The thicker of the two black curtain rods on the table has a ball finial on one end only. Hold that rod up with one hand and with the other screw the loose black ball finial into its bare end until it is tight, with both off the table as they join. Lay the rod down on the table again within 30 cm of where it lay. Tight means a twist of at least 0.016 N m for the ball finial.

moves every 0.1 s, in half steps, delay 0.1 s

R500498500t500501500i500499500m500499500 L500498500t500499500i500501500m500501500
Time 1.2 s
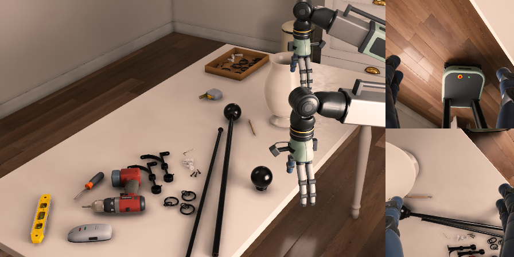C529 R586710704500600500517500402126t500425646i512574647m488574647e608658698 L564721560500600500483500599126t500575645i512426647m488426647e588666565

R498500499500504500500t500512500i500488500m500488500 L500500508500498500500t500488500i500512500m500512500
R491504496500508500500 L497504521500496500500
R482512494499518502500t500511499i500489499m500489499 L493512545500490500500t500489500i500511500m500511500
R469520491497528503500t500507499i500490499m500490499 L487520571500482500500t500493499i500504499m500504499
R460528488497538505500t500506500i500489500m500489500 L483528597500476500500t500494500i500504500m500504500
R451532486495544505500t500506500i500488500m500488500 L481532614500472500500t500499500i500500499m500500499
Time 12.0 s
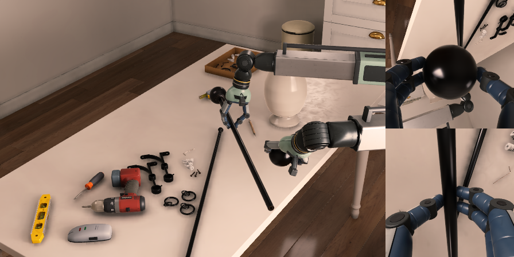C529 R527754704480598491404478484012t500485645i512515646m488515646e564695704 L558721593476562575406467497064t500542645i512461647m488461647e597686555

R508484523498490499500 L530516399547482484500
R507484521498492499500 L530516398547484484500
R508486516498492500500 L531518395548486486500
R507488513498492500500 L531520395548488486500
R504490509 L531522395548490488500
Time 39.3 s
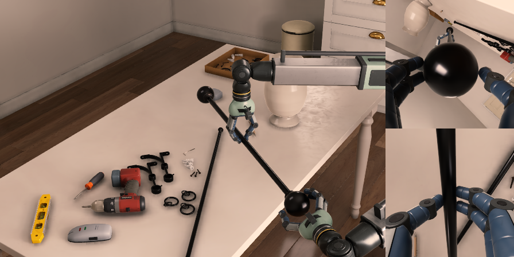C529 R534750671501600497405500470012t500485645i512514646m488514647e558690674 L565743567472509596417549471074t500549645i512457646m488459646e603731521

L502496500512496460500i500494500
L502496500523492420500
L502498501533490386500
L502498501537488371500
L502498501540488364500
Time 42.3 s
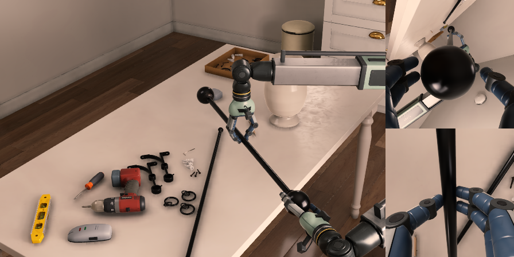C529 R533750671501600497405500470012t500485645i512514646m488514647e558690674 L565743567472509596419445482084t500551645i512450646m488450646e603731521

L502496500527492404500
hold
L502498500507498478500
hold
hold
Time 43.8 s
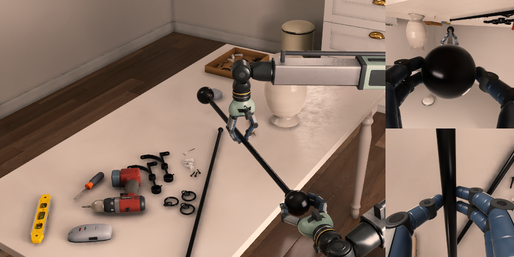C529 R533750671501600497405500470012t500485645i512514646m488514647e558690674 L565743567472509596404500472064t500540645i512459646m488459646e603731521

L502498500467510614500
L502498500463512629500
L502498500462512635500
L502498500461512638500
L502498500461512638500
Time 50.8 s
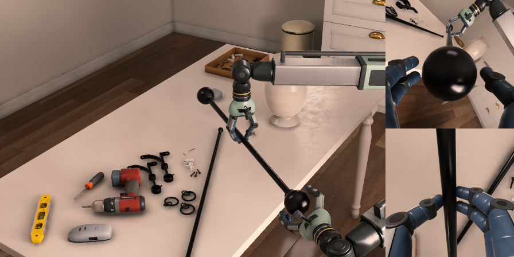C529 R534750671501600497405500470012t500485645i512514646m488514647e558690674 L565743567472508596558422524083t500551646i512450647m488451646e603731522

L500496500539488362500
L500498500539486362500
L502498500539486362500
L502498501539488362500
L502498500539488362500
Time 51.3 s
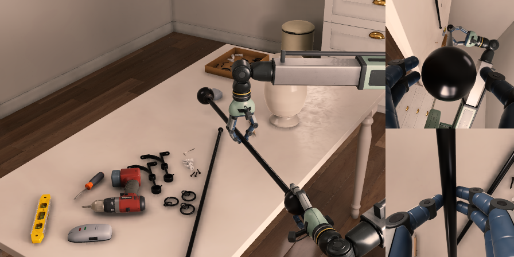C529 R534750671501600497405500470012t500485645i512514646m488514647e558690674 L565743567472509596469405500083t500551646i512450647m488451646e603731522

L502498500539488362500
L502496500539488362500
L502496500539488362500
L502496500533490384500
L502498501522492424500
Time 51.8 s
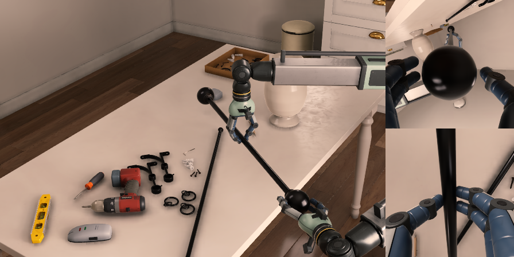C529 R534750671501600497405500470012t500485645i512514646m488514647e558690674 L565743567472509596407471476083t500551646i512450647m488451646e603731521

hold
hold
hold
hold
hold
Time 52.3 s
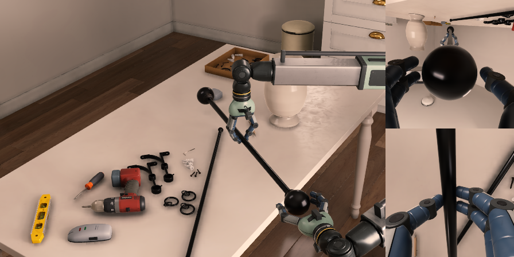C529 R534750671501600497405500470012t500485645i512514646m488514647e558690674 L565743567472509596404505471083t500551646i512450647m488451646e603731522

R500492502 Lt500498500i500502500m500501500
R499492504 Lt500492500i500506500m500506500
Lt500486500i500512500m500512500
R501492504 Lt500489500i500512500m500512500
Lt500498500i500505500m500505500
Lt500501500i500504500m500504500
Lt500487498i500512499m500512499
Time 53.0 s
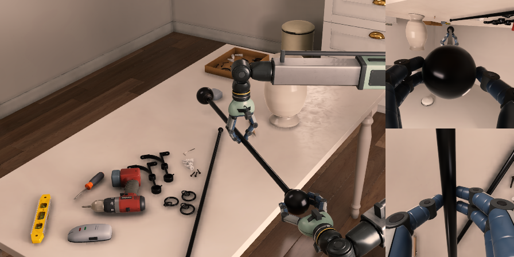C529 R533750672501600497405500470012t500485645i512514646m488514647e558690674 L565743567472509596404505471068t500544646i512459647m488459647e603731522

Lt500473494i500521496m500521496
Lt500469493i500523496m500523496
L501496498498502507500t500466491i500527494m500527494
L501496498488504540500
L501496498477508580500
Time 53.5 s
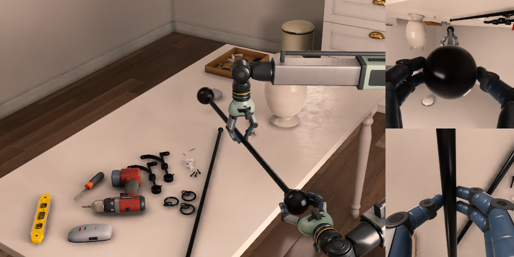C529 R533750672501600497405500470012t500485645i512514646m488514647e558690674 L565743567472509596404503472064t500542645i512461646m488461646e603731522

L502498500467510614500
L502498500463512629500
L502498500462512635500
L502496500461512638500
L502496500461512638500
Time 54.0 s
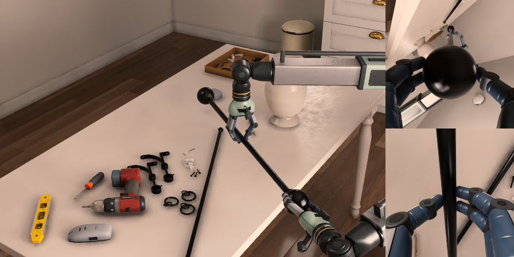C529 R533750672501600497405500470012t500485645i512514646m488514647e558690674 L565743568472509596435425488064t500542645i512461646m488461646e603731522

L502496500461512638500
L502498500461512638500
L502498500461512638500
L502498500461512638500
L502496500461514638500
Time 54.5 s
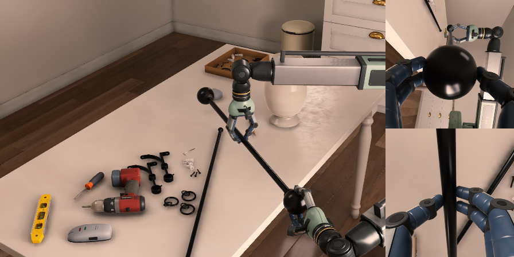C529 R533750672501600497405500470012t500485645i512514646m488514647e558690674 L565743568472509596513402513064t500542645i512461646m488461646e603731522

L502496500459514638500
L502496500461514638500
L504498499461514640500
L504498499461514640500
L504498499461514638500
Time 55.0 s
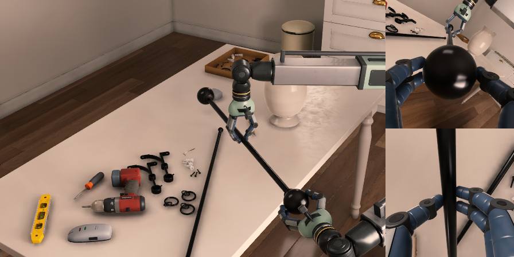C529 R533750672501600497405500470012t500485645i512514646m488514647e558690674 L565743568472509596586458529064t500542645i512461646m488461646e603731522

L502496500461514638500
L502496500461514638500
L502498500461514638500
L502498500461514638500
L502498500459514638500
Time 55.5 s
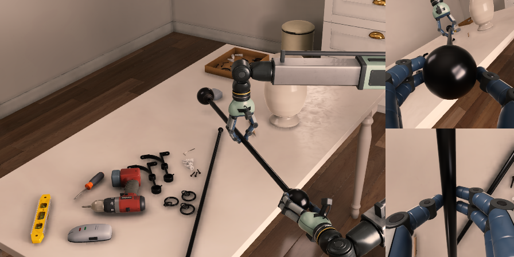C529 R533750672501600497405500470012t500485645i512514646m488514647e558690674 L565743568471508595584551521064t500542645i512461646m488461646e604731522

L502498500459514638500
L502498500458514636500
L502498500458514636500
L502498500458514636500
L502496500459512638500
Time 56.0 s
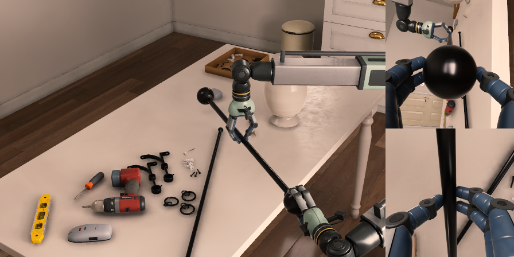C529 R533750672501600497405500470012t500485645i512514646m488514647e558690674 L565743568472508596499600492064t500542645i512461646m488461646e603732522

L502496500459512638500
L502496500459512638500
L502498500461512632500
L502498500471508596500
L502498500483504556500
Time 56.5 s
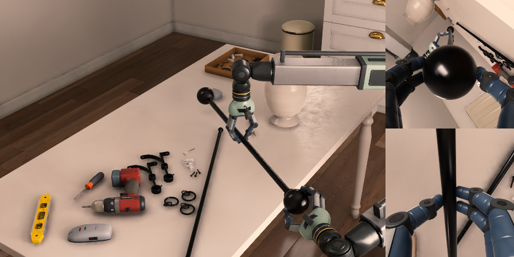C529 R533750672501600497405500470012t500485645i512514646m488514647e558690674 L565743568472508596427563474064t500542645i512461646m488461646e603731522

hold
hold
L501496498499500502500
hold
hold
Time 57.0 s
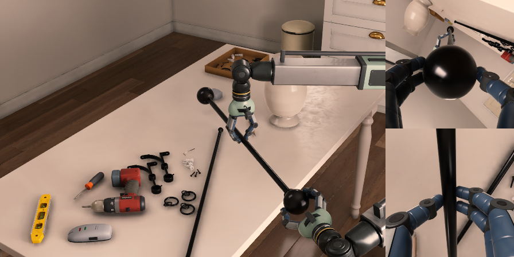C529 R533750672501600497405500470012t500485645i512514646m488514647e558690674 L565743568472508596417549472064t500542645i512461646m488461646e603731522

Lt500475495i500521497m500521497
Lt500491499i500507499m500507499
Lt500501500i500499500m500499500
Lt500503500i500497500m500497500
Lt500505500i500495500m500495500
Lt500503500
hold
R502490500 L502498501m500498500
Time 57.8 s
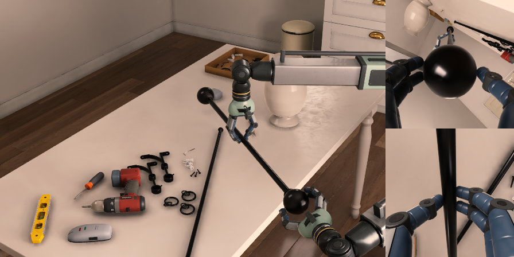C529 R533750672501600497405500470012t500485645i512514646m488514647e558690674 L565743568472509596417549472074t500547645i512456647m488456646e603731522

L502498501502500493500t500504500i500495500m500494500
L502498501512496460500i500495500
L502498501523492420500
L502496500533490386500
L502496500537488371500
L502496500540488364500
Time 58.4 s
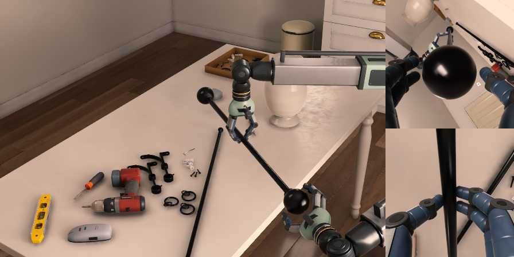C529 R533750672501600497405500470012t500485645i512514646m488514647e558690674 L565743568472509596438575475083t500551645i512451647m488450647e603731522

L502498500540488364500
L502498500539488362500
L502498500539488362500
L502498500539488362500
L502496500539488362500
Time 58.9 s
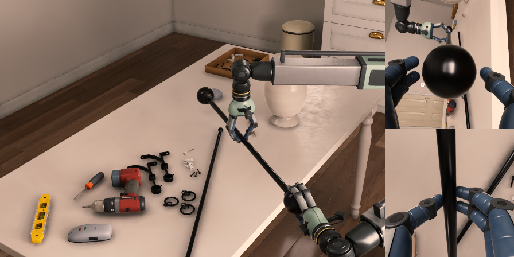C529 R533750672501600497405500470012t500485645i512514646m488514647e558690674 L565743568472509596534594501083t500551645i512451647m488450647e603731522

L502496501539488362500
L502496501539488362500
L502498501539486362500
L502498500539486362500
L502498500539486362500
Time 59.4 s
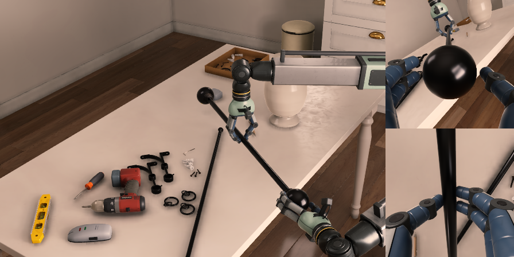C529 R533750672501600497405500470012t500485645i512514646m488514647e558690674 L565743568473509596591535523083t500551645i512451647m488450647e603731522

L502498500542486364500
L502498500542486364500
L502498500541488362500
L502496500539488362500
L500496500539488362500
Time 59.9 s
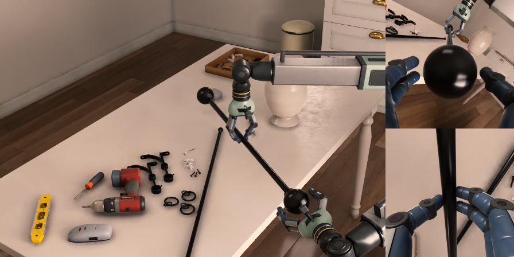C529 R533750672501600497405500470012t500485645i512514646m488514647e558690674 L565743568472508596577443528083t500551645i512451647m488450647e603731522

L500496500539488362500
L502498500539488362500
L502498500539488362500
L502498501539488362500
L502496501539486362500
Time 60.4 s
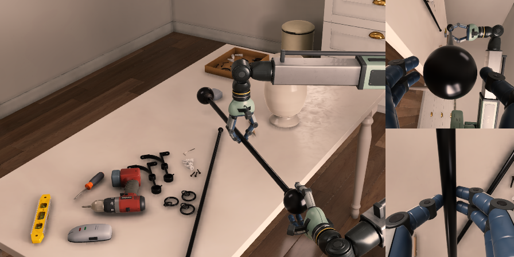C529 R533750672501600497405500470012t500485645i512514646m488514647e558690674 L565743568472509596496400508083t500551645i512451647m488450647e603731522

L502496501539486362500
L502496500539486362500
L502498500539488362500
L502498500539488362500
L502498500539488370500
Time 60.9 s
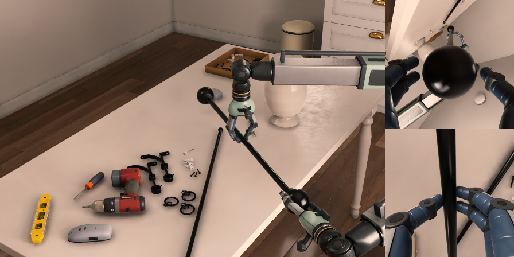C529 R533750672501600497405500470012t500485645i512514646m488514647e558690674 L565743568472509596414453479083t500551645i512451647m488450647e603731522

L502498500527492404500
L502496500517494444500
hold
hold
hold
